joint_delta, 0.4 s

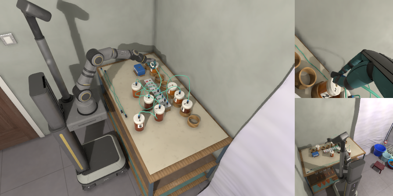R joints -14 26 0 90 -63 25 65, 641 78 262, 28 -19 -94, 95 -5 30, 3, tips 16 28 105, 13 48 106, 5 38 52. Torso joints 566. Base. Camera 71 -984 1187, 30 62 -73, 90 -43 0

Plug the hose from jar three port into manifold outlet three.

R505598510341550689350497t501526488i506472486m500500500
